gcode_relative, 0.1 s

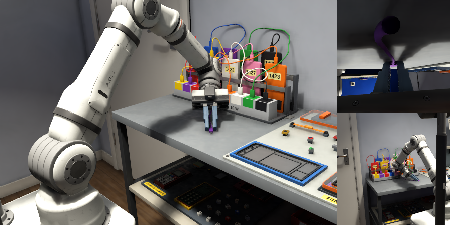R 486 -64 795, -63 -53 -57, 65 -76 0, 11. Base. Camera -181 -621 1152, 63 70 -34, 72 -69 -7

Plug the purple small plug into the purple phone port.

G91 G1 X0.7 Y0.4 Z5.1 A0.4 B-0.5 C-0.2 S0.0
